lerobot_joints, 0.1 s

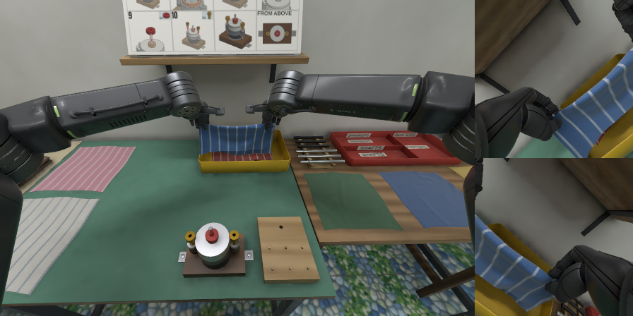R joints 116 29 -111 92 -114 60 -107, 643 -96 183, 20 1 -98, 98 1 20, 0, tips 12 30 103, 18 39 104, 4 40 103, -10 39 102, -23 40 92. L joints 106 34 -96 95 58 -70 69, 633 101 183, 20 1 -98, -98 -1 -20, 0, tips 15 -38 101, 20 -51 106, 3 -49 105, -10 -45 103, -24 -45 92. Torso joints 594. Base. Head 0 40. Camera 141 -4 473, 76 0 -65, 0 -100 0
{"right_j1.pos": 116.2, "right_j2.pos": 28.9, "right_j3.pos": -111.3, "right_j4.pos": 91.9, "right_j5.pos": -114.2, "right_j6.pos": 59.7, "right_j7.pos": -106.9, "right_grip.pos": 0, "right_thumb_x.pos": 11.6, "right_thumb_y.pos": 30.3, "right_thumb_z.pos": 102.8, "right_index_x.pos": 18.2, "right_index_y.pos": 38.6, "right_index_z.pos": 104.3, "right_middle_x.pos": 3.7, "right_middle_y.pos": 40.0, "right_middle_z.pos": 103.5, "right_ring_x.pos": -10.2, "right_ring_y.pos": 38.5, "right_ring_z.pos": 102.5, "right_little_x.pos": -23.0, "right_little_y.pos": 39.6, "right_little_z.pos": 91.9, "left_j1.pos": 105.6, "left_j2.pos": 33.7, "left_j3.pos": -96.0, "left_j4.pos": 95.4, "left_j5.pos": 58.1, "left_j6.pos": -70.1, "left_j7.pos": 69.4, "left_grip.pos": 0, "left_thumb_x.pos": 15.4, "left_thumb_y.pos": -37.9, "left_thumb_z.pos": 101.2, "left_index_x.pos": 19.7, "left_index_y.pos": -50.6, "left_index_z.pos": 105.5, "left_middle_x.pos": 3.3, "left_middle_y.pos": -49.5, "left_middle_z.pos": 104.9, "left_ring_x.pos": -10.2, "left_ring_y.pos": -44.9, "left_ring_z.pos": 102.9, "left_little_x.pos": -23.7, "left_little_y.pos": -45.2, "left_little_z.pos": 91.9, "t1.pos": 593.6, "forward.pos": 0.0, "left.pos": 0.0, "turn_left.pos": 0.0, "pan.pos": 0.0, "tilt.pos": 40.0}

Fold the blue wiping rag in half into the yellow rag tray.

{"right_j1.pos": 116.2, "right_j2.pos": 28.6, "right_j3.pos": -111.3, "right_j4.pos": 91.8, "right_j5.pos": -114.2, "right_j6.pos": 59.9, "right_j7.pos": -106.7, "right_grip.pos": 0, "right_thumb_x.pos": 15.7, "right_thumb_y.pos": 54.0, "right_thumb_z.pos": 91.8, "right_index_x.pos": 15.0, "right_index_y.pos": 23.7, "right_index_z.pos": 96.4, "right_middle_x.pos": 4.2, "right_middle_y.pos": 35.3, "right_middle_z.pos": 101.3, "right_ring_x.pos": -10.2, "right_ring_y.pos": 39.0, "right_ring_z.pos": 102.4, "right_little_x.pos": -22.9, "right_little_y.pos": 39.5, "right_little_z.pos": 91.9, "left_j1.pos": 105.6, "left_j2.pos": 34.1, "left_j3.pos": -95.9, "left_j4.pos": 95.6, "left_j5.pos": 58.1, "left_j6.pos": -70.0, "left_j7.pos": 69.3, "left_grip.pos": 0, "left_thumb_x.pos": 16.0, "left_thumb_y.pos": -56.7, "left_thumb_z.pos": 91.2, "left_index_x.pos": 16.8, "left_index_y.pos": -34.1, "left_index_z.pos": 98.7, "left_middle_x.pos": 3.9, "left_middle_y.pos": -42.5, "left_middle_z.pos": 101.4, "left_ring_x.pos": -10.1, "left_ring_y.pos": -44.6, "left_ring_z.pos": 102.4, "left_little_x.pos": -23.5, "left_little_y.pos": -45.7, "left_little_z.pos": 91.9, "t1.pos": 593.7, "forward.pos": 0.3, "left.pos": -27.9, "turn_left.pos": 0.0, "pan.pos": -0.1, "tilt.pos": 40.1}
